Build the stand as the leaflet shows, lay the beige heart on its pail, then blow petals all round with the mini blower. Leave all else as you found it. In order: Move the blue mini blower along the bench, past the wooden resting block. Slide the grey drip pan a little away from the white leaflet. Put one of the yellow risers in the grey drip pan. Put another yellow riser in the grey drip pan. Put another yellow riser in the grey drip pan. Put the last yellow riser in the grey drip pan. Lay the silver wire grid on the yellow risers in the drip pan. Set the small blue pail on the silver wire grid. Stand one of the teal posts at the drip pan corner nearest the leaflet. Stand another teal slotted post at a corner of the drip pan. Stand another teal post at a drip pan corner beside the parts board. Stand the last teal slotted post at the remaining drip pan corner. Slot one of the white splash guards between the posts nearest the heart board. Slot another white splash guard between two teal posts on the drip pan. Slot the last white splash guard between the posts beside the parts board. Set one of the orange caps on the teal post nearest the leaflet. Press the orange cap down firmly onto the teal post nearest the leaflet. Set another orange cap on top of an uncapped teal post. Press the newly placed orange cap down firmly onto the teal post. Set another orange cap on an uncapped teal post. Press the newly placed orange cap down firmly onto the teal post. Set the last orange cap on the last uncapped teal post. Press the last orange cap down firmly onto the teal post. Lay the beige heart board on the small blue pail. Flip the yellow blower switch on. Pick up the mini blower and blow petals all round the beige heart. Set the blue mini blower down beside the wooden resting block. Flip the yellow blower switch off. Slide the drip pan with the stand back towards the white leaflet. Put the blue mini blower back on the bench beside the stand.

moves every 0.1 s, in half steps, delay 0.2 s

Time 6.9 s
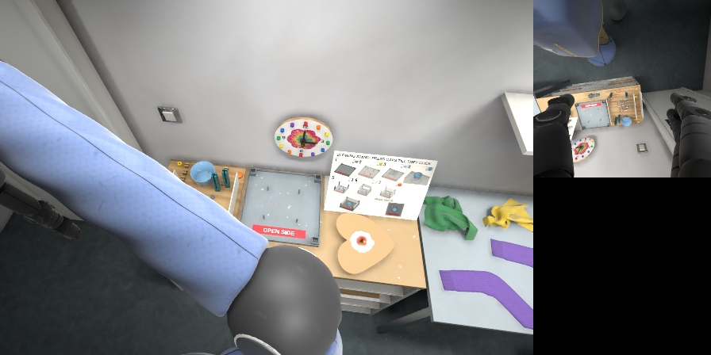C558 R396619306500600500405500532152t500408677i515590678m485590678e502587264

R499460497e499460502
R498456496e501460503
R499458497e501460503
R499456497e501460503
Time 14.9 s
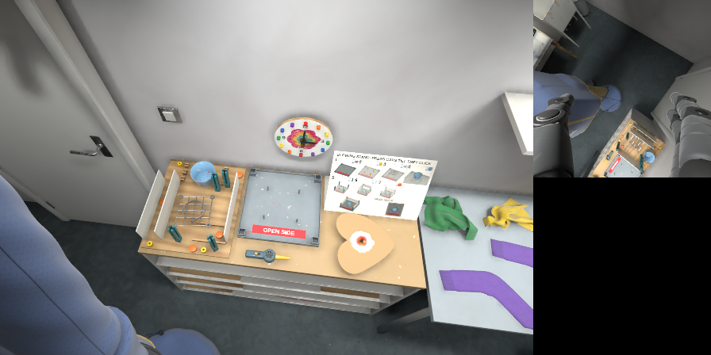C558 R283587328479594474465517592152t500408677i515590678m485590678e413543295

R512524550475566497500
R514528556473568493500e534514536
R515532559471570492500
R515536562471570492500
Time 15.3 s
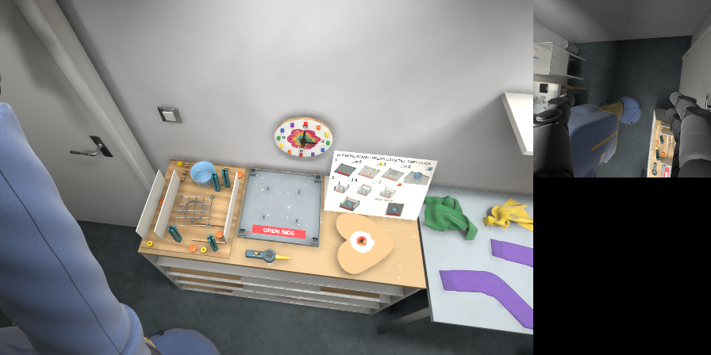C558 R286592339467590470513536593152t500408677i515590678m485590678e422545302

R520538563471570492500
R525544566468572490500
R526548567468572490500e539522535
R530552569469572488500e538520529
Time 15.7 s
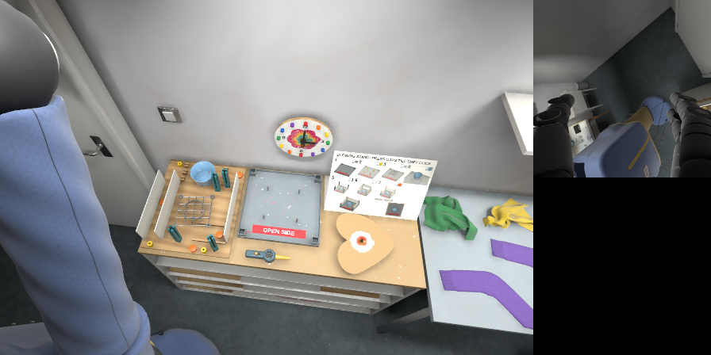C558 R290600354456585470559552561152t500408677i515590678m485590678e431549310

R534558570468572487500e540522533
R539564571466574486500e544526535
R543570568464574485500e542528534
R547572569466574486500
